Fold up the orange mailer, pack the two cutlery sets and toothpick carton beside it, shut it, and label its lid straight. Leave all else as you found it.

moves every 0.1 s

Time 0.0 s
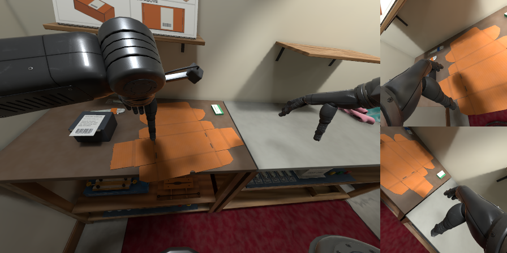C543 R600559326500600500460500592096t515488623i521606624m504606625r487607622l472604602e633517230 L482564320500600500540500408096t515512623i521394624m504394625r487393622l472396602e420527264 E475529

R499499499 L499499499
R500497498 L500497498
R500492498e505502501 L500492498e502501501
R500485497501500500500e509499501 L500485497501500500500e504499500
R500480497e511493502 L500479497e505494498
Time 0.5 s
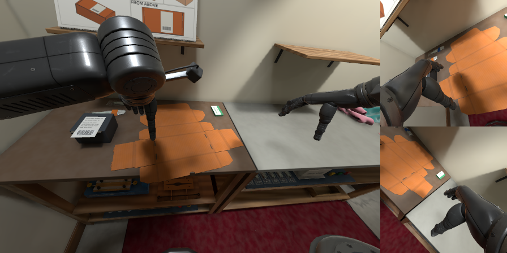C542 R599559327500600500460500592096t515488623i521606624m504606625r487607622l472604602e634520231 L481564321500600500540500408096t515512623i521394624m504394625r487393622l472396602e420530265 E475529

R500476497e511488503 L500475497e506489496
R500473498e510485505 L500473498e507487496
R499472499500500500500e509483505 L499473499e507485496
R499474500e507482504 L499474500501500500500e507484495
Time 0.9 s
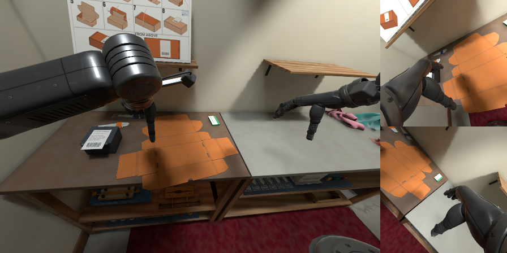C539 R596561334500600501459499591096t515488623i521606624m504606625r487607622l472604602e635527241 L478565328500600500541500409096t515512623i521394624m504394625r487393622l472396602e419536270 E475529

R499478499e506483503 L500478499e506484495
R499478499e506483502 L500479499e506484495
R499477499e506483503 L499479499500500500500e506484495
R499476500e505482503 L499477499e506483495
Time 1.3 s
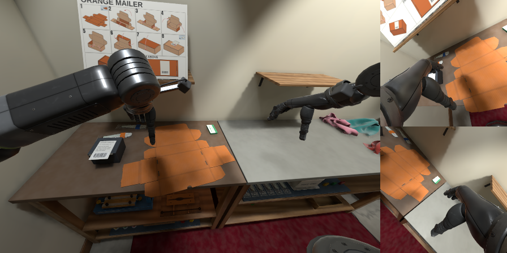C537 R593563340500600501459499591096t515488623i521606624m504606625r487607622l472604602e634530249 L475567334500600501541501409096t515512623i521394624m504394625r487393622l472396602e418541273 E475529

R499480500e505483502 L499481499e505484496
R499480499e504483502 L499480500e506484496
R499480499e504483502 L499480500e506485496
R499478500e504483502 L499478500e506484497
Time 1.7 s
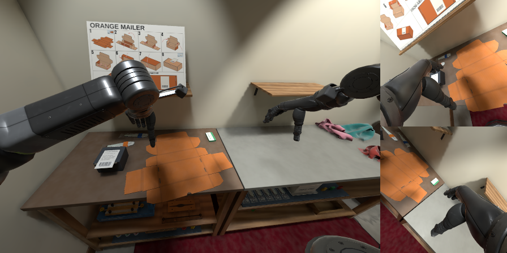C534 R590565345500600501459499591096t515488623i521606624m504606625r487607622l472604602e634533255 L472569339500600501541501409096t515512623i521394624m504394625r487393622l472396602e417545276 E475529

R499479500e504483503 L499480500e505484497
R499477500e503482503 L499479499e506484497
R499477500e503482503 L499478499e506484497
R498477500e503481503 L499478500e506484498
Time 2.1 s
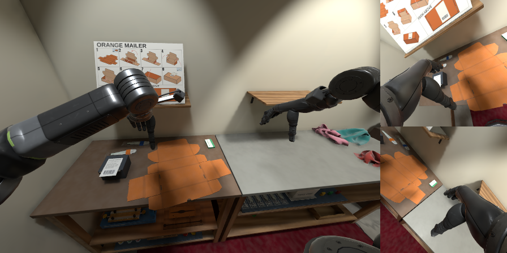C533 R588566350500600501459499591096t515488623i521606624m504606625r487607622l472604602e633536261 L470571343500600501541501409096t515512623i521394624m504394625r487393622l472396602e417548279 E475529

R498478500e503480502 L499479500499500500500e506484498
R498477500e502480502 L498478500e506484499
R499479500e502482502 L498480500e506487499
R499480500e502482502 L498481500e505489499
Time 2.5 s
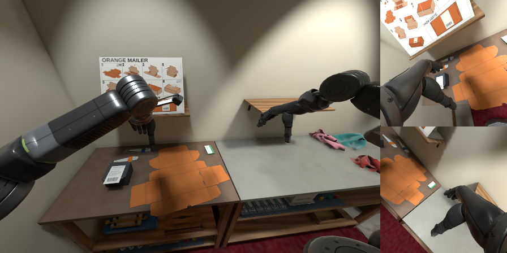C531 R586568354500600500459499591096t515488623i521606624m504606625r487607622l472604602e632538265 L468573346500600500542500409096t515512623i521394624m504394625r487393622l472396602e417552281 E475529

R499482500e502480501 L499483500e505490499
R498487499e501484500 L499488499e505495500
R498494499e500492501 L499495499e505503502
R499498499499500499500 Le506506503
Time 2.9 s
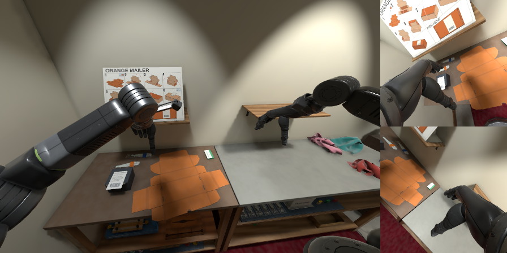C530 R585571356500600500458499591096t515488623i521606624m504606625r487607622l472604602e632540267 L467576348500600500542500409096t515512623i521394624m504394625r487393622l472396602e418558283 E475529

hold
R499498500500500500500
R499498499
R499498499 L499498499
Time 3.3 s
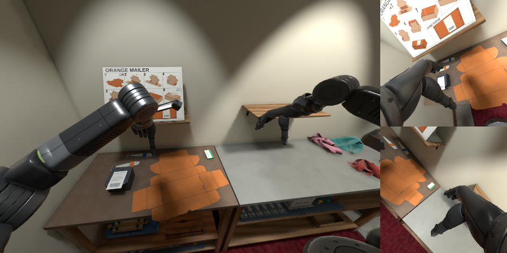C530 R585570356500600500458500591096t515488623i521606624m504606625r487607622l472604602e632540268 L467575348500600500542500409096t515512623i521394624m504394625r487393622l472396602e419559283 E475529

B501499499
B508492495
B518482489
B526475484
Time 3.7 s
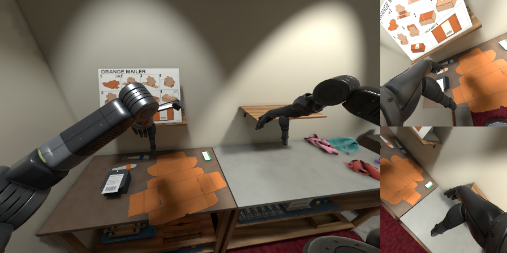C530 R586569357500600501459499591096t515488623i521606624m504606625r487607622l472604602e632540269 L468575349500600501542501409096t515512623i521394624m504394625r487393622l472396602e419559283 E476529

L502502508499500500500 B526475484
B520482488
hold
L494495489
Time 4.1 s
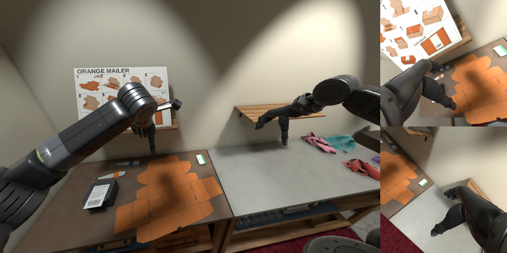C531 R584571354500600499458501591096t515488623i521606624m504606625r487607622l472604602e631539264 L467576347499600499542499409096t515512623i521394624m504394625r487393622l472396602e417559279 E475529

hold
hold
hold
hold
